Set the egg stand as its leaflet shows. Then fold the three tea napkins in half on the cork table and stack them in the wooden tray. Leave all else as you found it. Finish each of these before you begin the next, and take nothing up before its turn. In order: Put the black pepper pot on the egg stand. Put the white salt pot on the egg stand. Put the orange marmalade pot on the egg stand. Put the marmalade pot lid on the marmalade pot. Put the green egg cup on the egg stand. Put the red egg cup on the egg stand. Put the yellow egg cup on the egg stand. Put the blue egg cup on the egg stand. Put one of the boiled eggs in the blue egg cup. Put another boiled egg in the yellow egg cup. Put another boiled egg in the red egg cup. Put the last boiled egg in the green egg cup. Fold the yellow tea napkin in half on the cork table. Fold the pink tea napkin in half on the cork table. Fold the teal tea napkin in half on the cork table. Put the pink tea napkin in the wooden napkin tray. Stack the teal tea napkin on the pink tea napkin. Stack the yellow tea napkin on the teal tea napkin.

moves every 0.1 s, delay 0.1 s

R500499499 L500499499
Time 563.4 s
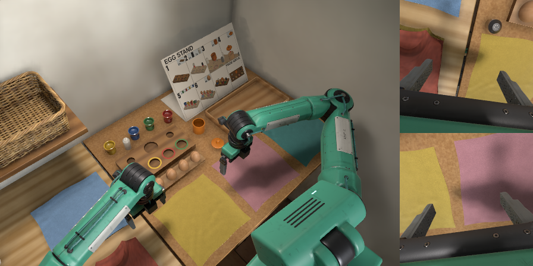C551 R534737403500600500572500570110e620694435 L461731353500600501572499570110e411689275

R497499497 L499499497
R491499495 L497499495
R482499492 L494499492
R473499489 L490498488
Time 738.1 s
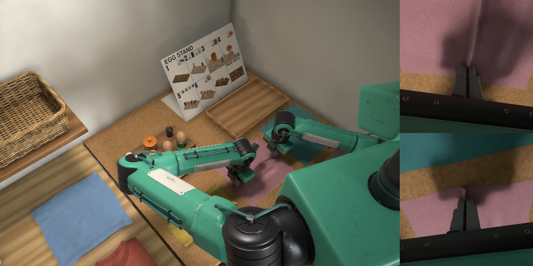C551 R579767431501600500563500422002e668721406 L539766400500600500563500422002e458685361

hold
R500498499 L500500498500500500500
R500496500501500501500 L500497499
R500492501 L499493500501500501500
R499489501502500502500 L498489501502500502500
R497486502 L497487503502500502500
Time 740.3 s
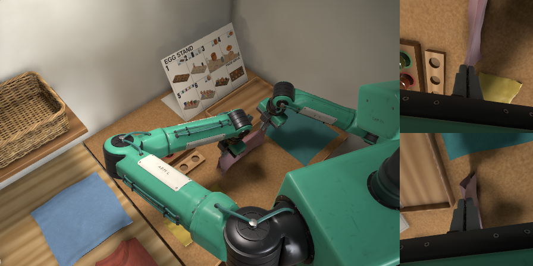C551 R566738447487598514562519424002e661709419 L525737416487598513562519424002e453667363

R496492504501500501500 L496493505501500501500
R498495502 L498496503
hold
hold
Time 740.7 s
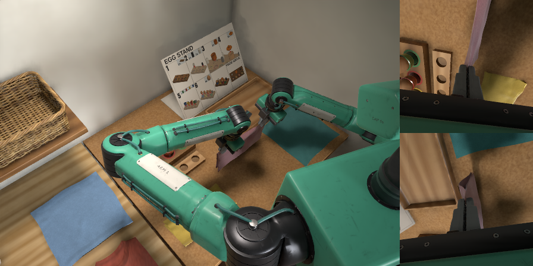C551 R564736449486598515562520424002e659707420 L523735418486598514562520424002e453665363

hold
hold
hold
R501500499 L501499499
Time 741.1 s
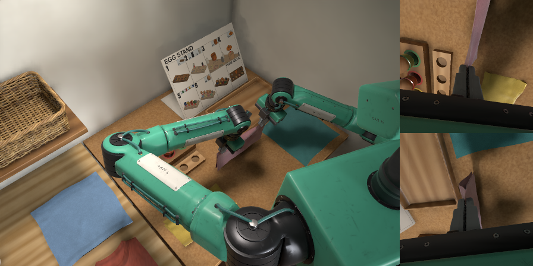C551 R564736449486598515562520424002e659707420 L523735418485598514562520424002e453665363

hold
hold
L501499499
hold
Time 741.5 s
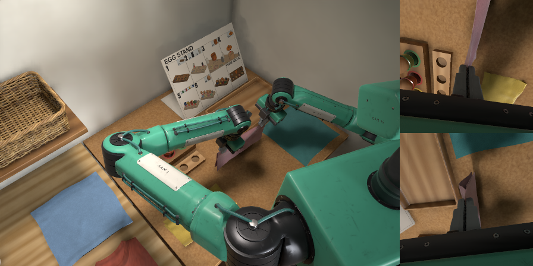C551 R564736449486598515562520424002e659707420 L524735418485598514562520424002e453665363

hold
hold
hold
hold
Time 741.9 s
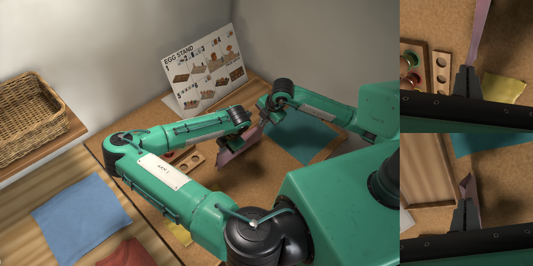C551 R564736449486598515562520424002e659707420 L524735418486598514562520424002e453665363

hold
R502501497 L502501497
R504503495501500500500 L504504495
R506505493501500501500 L506506492501500501500
R507506492501500501500 L507506491
R508508491501500501500 L508507490501500501500
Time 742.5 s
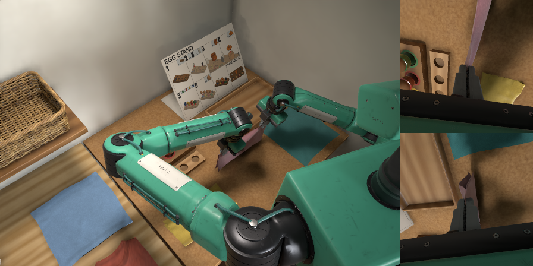C551 R566737447485598515562521424002e661708419 L525736416485598515562521424002e453666364

R508509490501500501500 L508509489501500501500
R509510488501500501500 L509510488501500501500
R510511487501500501500 L510511488502500501500
R510512487501500501500 L510512487
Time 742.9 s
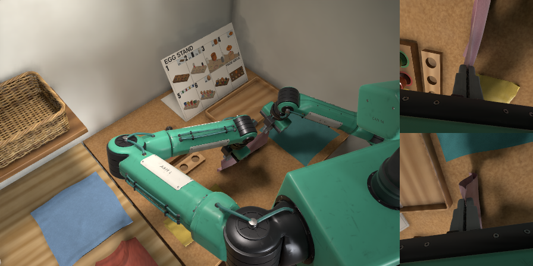C551 R569741443484597517562523425002e666710416 L528740412484597516561523424002e455669365

R511512487502500501500 L510512487501500501500
R510512487 L510512487501500502500
R510513487501500501500e513508487 L510513486502500502500
R510514488501500502500 L510513487
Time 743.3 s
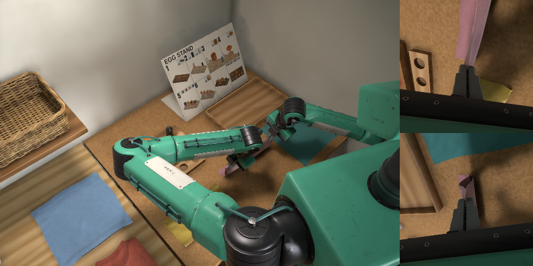C551 R573746438482597519561526425002e673712412 L533746407482597518561525425002e458674366

R509514488502500502500 L509513488501500501500e508508504
R509513488502500501500 L509513489502500501500
R509513489502500501500 L508513489502500501500
R508513490 L508513489501500501500
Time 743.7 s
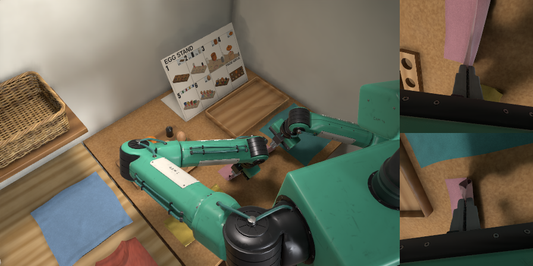C551 R577753434480596521561528426002e679715407 L537752403480596520560528425002e461678367

R507513491501500501500 L507512490501500502500
R506512491501500502500 L506512491
R506511491 L506512491502500501500
R505510492502500501500 L505510492502500501500
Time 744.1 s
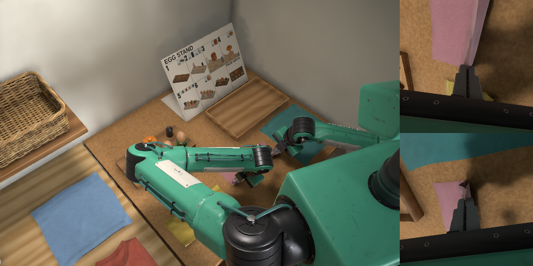C551 R581758430479595522560531426002e683716403 L540757399478595521560530426002e464683368

R504509493502500501500 L504509493
R504508494 L504508494501500501500
R504507495 L504507494
R503506496501500501500 L503506495
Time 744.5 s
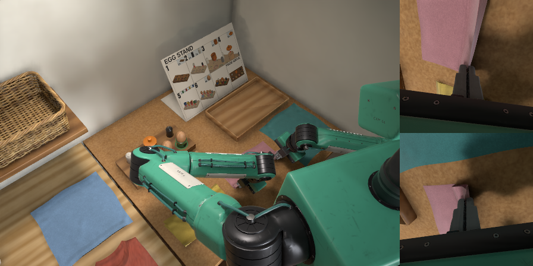C551 R583762427477594524560533427002e687717400 L542762396477594523559533426002e466687368

R502505497 L502505496
R501502498 L501502498501500501500
L500500499
R500499499 L499500499500500500500
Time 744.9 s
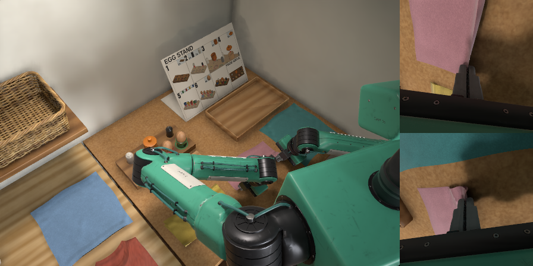C551 R583765426476594525559534427002e688717398 L543764395476594524559534427002e467688368

hold
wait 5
L499500499
hold
hold
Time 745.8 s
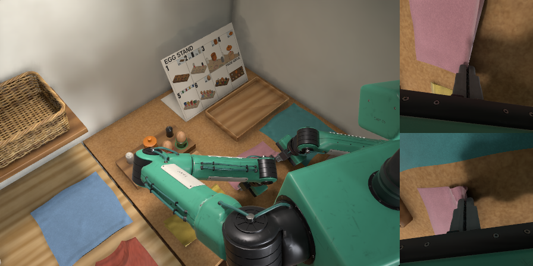C551 R584765426476594525559534427002e688717398 L543764395476594524559534427002e467688368

hold
R500498499500500500515 L500499500500500500515
R500497499500500500528 L500498499500500500528
R500496499 L500496499
R501495498500500500508 L501494498500500500508
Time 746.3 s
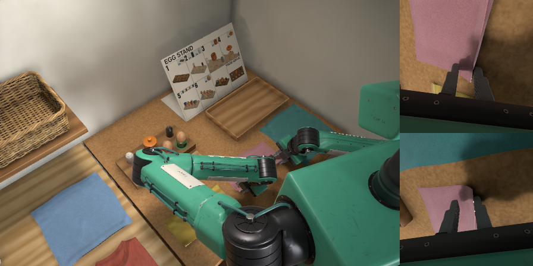C551 R584764426476594524559534427030e688717398 L542764395476594524559533427030e467688368

R502492497 L502492497
R502489497 L502490497e500494504
R501487498498500498500 L501487498498500498500
R500486498496500496500 L500486499496500496500
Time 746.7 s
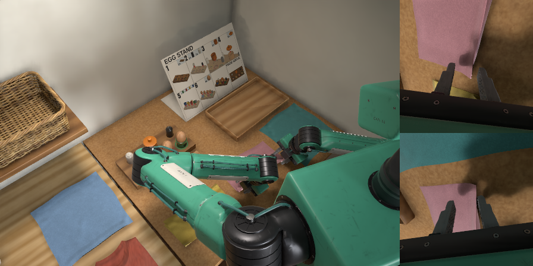C551 R584761425476594524559534427038e689716399 L543761394476594524559533427038e467687368

R499488499495500495500 L499488499495500495500
R499491499495500495500 L500491499495500495500
R500495499
hold
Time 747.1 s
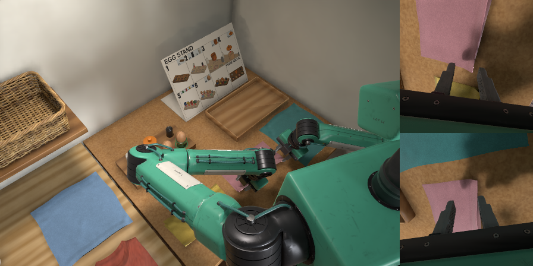C551 R584757425482597518561525425038e685715403 L543756394483597518561525425038e464684367

L501499499
hold
Re497504498 L500499499
Re493514488
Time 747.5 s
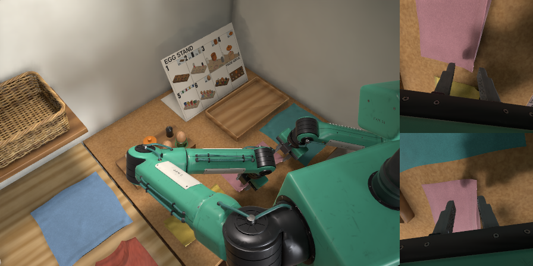C551 R584756425483597518561524425038e685715403 L543756394483597517561524425038e464684367

Re489523478
R500499499e486527472
Re483528470
Re481527469
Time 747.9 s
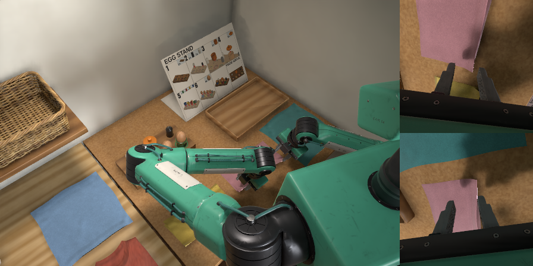C551 R584756425483597517561524425038e682723395 L543755394483597517561524425038e463684367

Re479526469
Re482519476
hold
hold
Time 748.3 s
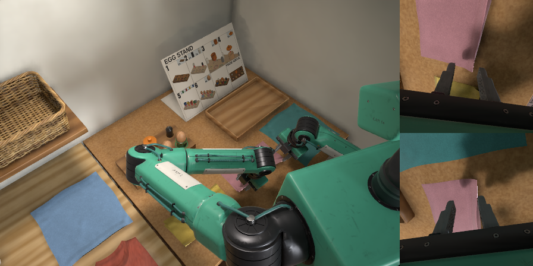C551 R584756425483597517561524425038e675734383 L543756394483597517561524425038e464684367

R501500500 L501499500
R504499503 L504499503
R508499507e509492510 L508499507
R513498514500500499500e517485517 L514500514
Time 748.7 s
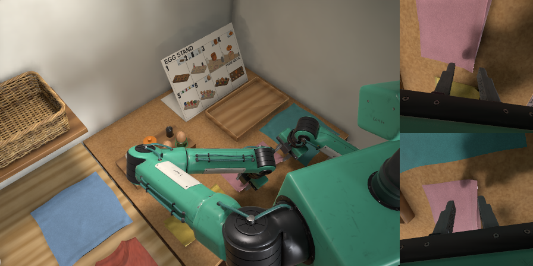C551 R585756426483597517561524425038e675734382 L544755395483597517561524425038e464684368

R518499520e523478522 L520500520
R524498526500499500500e527475521 L527499527500499500500
R529499530 L532498531
R531498533500499500500 L534498534500499499500
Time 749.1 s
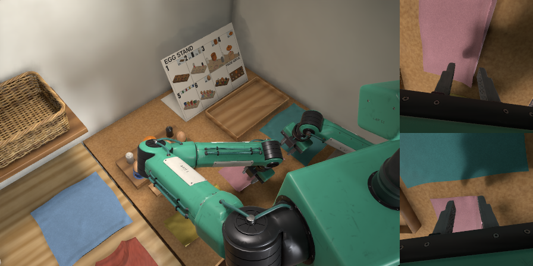C551 R592756434484597517562524425038e684726390 L551756403483597517562524425038e472684374

R532498535 L534498534
R532497535500499499500 L534499534500499499500e538499520
R531498535 L535499535
R531499535499499499500e509488508 L535499535500499499500
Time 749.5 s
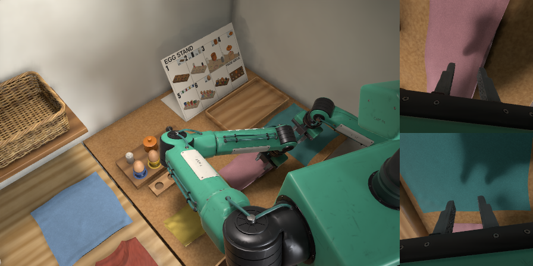C551 R605756449484597517563523426038e693718394 L566755418484597516563523426038e488685383

R532500535498499498500e506489509 L534500534499499498500
R530503532496499496500 L533503533497499496500
R528505530495499494500 L531506531495499494500
R524506526494499493500 L527507528494499493500
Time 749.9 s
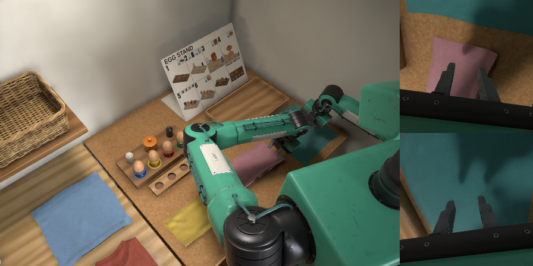C551 R618757464487598513565518426038e696713398 L580756434486598513565519426038e504686389

R520506522494499493500 L523507523494500493500
R515506516494499494500 L518506518495500493500
R511505512495500495503 L514506514496499494503
R508503508497500496500 L510504509497499496500
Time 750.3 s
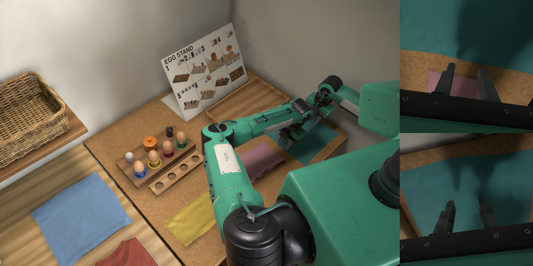C551 R627760474496600504567505426038e693709404 L591759444496600503566505425038e517688390

R505501505498500497500 L507502505498500497500
R503499502
L500499500
L499499499500500500500
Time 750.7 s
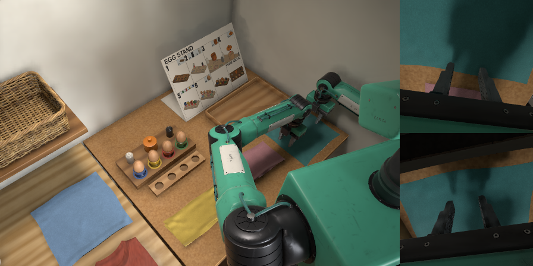C551 R630761477500600500567500426041e690708407 L594761448500600500567500426041e522689390

hold
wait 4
R498498498
hold
hold
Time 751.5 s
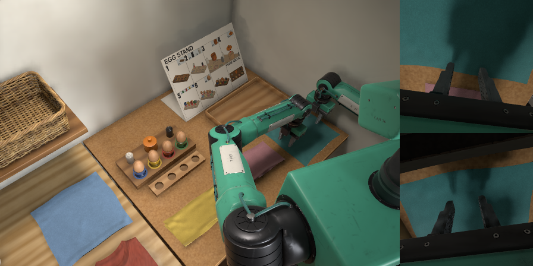C551 R630761477500600500567500426041e690708407 L594761448500600499567500426041e522689390

L499498499
hold
Re495504499
Re490511496 L499499498
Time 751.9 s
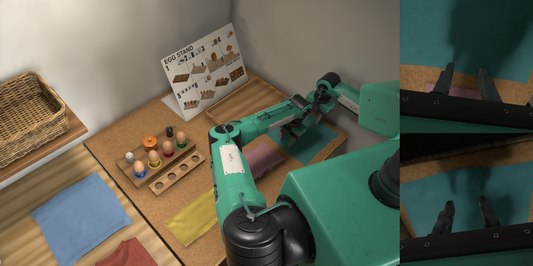C551 R629761477500600500567500426041e690708407 L594760448500600500567500426041e522689390

R499499499e486516493
Re483518492
R500499499e485516493
Re491509497
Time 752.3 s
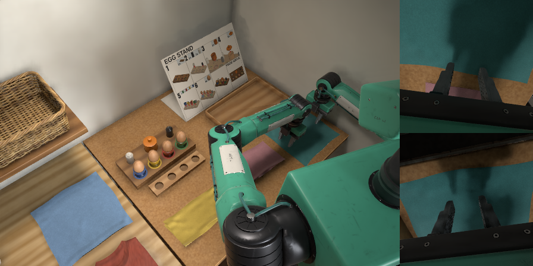C551 R629761477500600500567500426041e686714404 L594760448500600500567500426041e522689390

hold
hold
R499499499 L500500499
R499503500 L500503499
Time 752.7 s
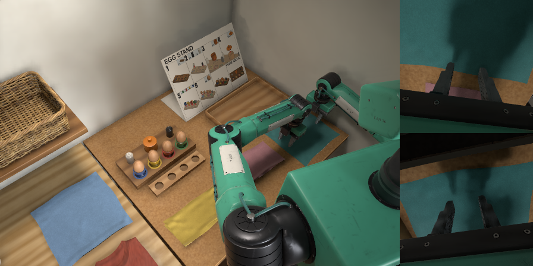C551 R629761477500600500567500426041e684716403 L594761448500600500567500426041e522689390

R500506500 L500506499
R500509501 L500508499
R500509501 L500508498e505501500
R499508500 L500507498
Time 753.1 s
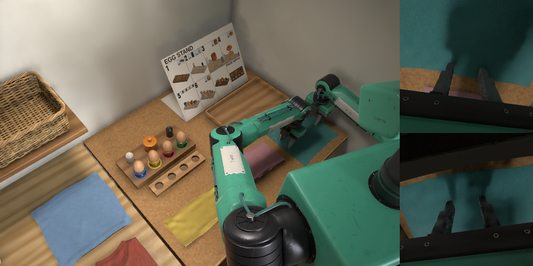C551 R629765478500600500567500426041e684717403 L594764448500600499567500426041e523690390

R500506499 L500505499
R500504499 L500504499
R500502499 L500503498
L500502498500500500497
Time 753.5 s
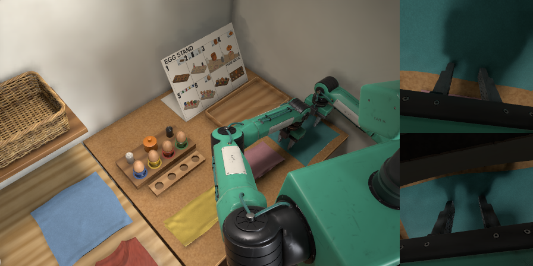C551 R630767478500600500567500426041e683717402 L594766448500600500567500426041e524690390

hold
hold
hold
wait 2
R499501500500500500495 L499502498500500500495
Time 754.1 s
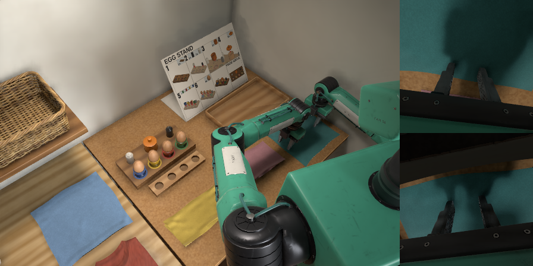C551 R630768478500600500567500426041e683717402 L594766448500600500567500426039e524690390

R499502500500500500490 L499502498500500500490
hold
R500502499 L499502499
R500502499501500500492 L499502499500500500496
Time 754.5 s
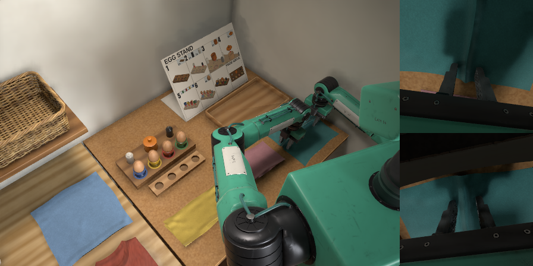C551 R630768478500600500567499426032e683717403 L594766448500600500567500426030e524691390

hold
hold
hold
R499502500500500500497 L499502499500500500494
hold
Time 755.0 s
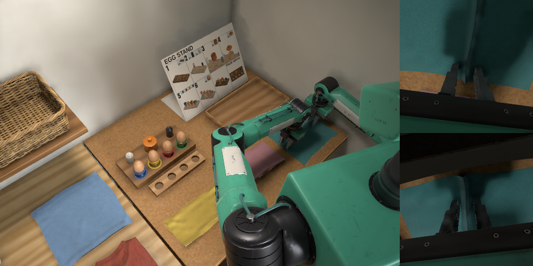C551 R630768478501600500567500426022e683717403 L594766448500600500567500426021e524691390

hold
hold
R499502499501500500494 L499502498500500500495
hold
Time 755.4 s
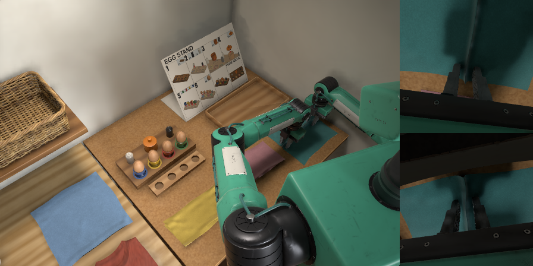C551 R630768478501600500567499426017e683717403 L594766448500600500567500426017e524691390

hold
hold
R500502499500500501495 L499502499500500500494
hold
R499502499500500500500
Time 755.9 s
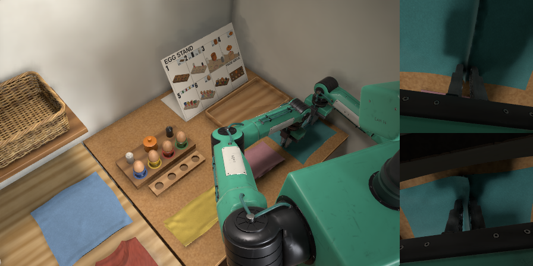C551 R630768478500600500567500426012e683717402 L594766448500600500567500426012e524691390

hold
R499502500500500500494 L499502499500500500494
R499502499500500500494 L499502499500500500494
R500502499
